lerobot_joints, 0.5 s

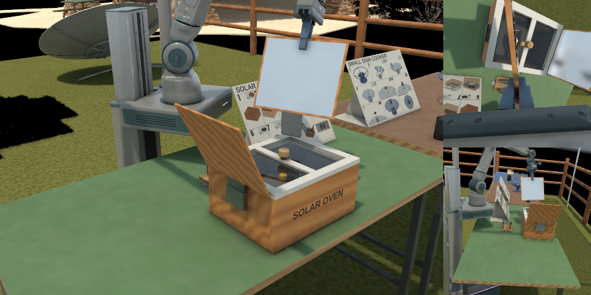R joints -17 17 -30 93 -14 72 1, 523 -137 444, -6 -37 -93, -12 -92 37, 6. Torso joints 597. Base. Camera 787 -1354 656, -36 85 -39, 92 39 -2
{"j1.pos": -17.3, "j2.pos": 16.8, "j3.pos": -29.8, "j4.pos": 93.2, "j5.pos": -14.3, "j6.pos": 71.9, "j7.pos": 0.8, "grip.pos": 5, "t1.pos": 597.4, "forward.pos": 0.0, "left.pos": 0.0, "turn_left.pos": 0.0}

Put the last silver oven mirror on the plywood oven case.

{"j1.pos": -15.9, "j2.pos": 36.8, "j3.pos": -29.4, "j4.pos": 66.6, "j5.pos": -6.3, "j6.pos": 87.5, "j7.pos": 16.3, "grip.pos": 0, "t1.pos": 597.5, "forward.pos": -0.2, "left.pos": 0.0, "turn_left.pos": 0.0}
